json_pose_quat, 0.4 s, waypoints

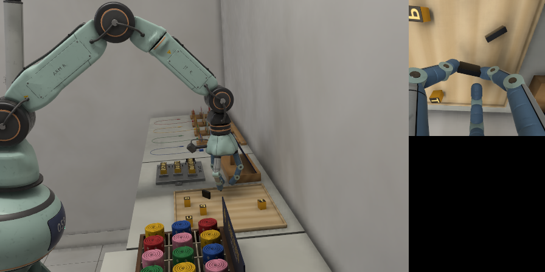R 534 68 864, 1 1 -100, 44 90 1, 30, tips 0 -36 147, 9 6 148, -20 11 147. Base. Camera 403 -1138 1326, 6 96 -25, 99 -8 -6
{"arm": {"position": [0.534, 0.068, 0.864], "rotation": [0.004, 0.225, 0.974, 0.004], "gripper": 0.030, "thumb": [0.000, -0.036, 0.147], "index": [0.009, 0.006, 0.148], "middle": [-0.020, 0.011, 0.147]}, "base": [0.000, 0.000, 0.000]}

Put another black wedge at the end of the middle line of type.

{"arm": {"position": [0.491, 0.183, 0.864], "rotation": [0.000, 0.448, 0.894, 0.007], "gripper": 0.015, "thumb": [0.000, -0.026, 0.144], "index": [0.005, -0.007, 0.143]}}
